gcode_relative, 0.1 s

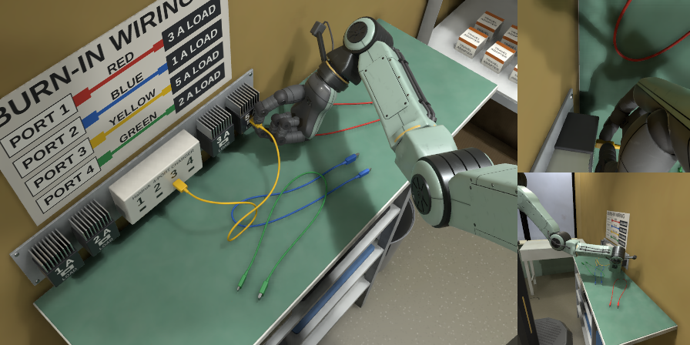R 305 -573 83, 99 12 -8, -10 16 -98, 0, tips 18 45 127, 25 65 132, 8 54 75, -14 52 67. Base. Camera 443 101 928, -12 -55 -82, -98 21 0

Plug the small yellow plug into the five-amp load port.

G91 G1 X0.2 Y-1.2 Z0.0
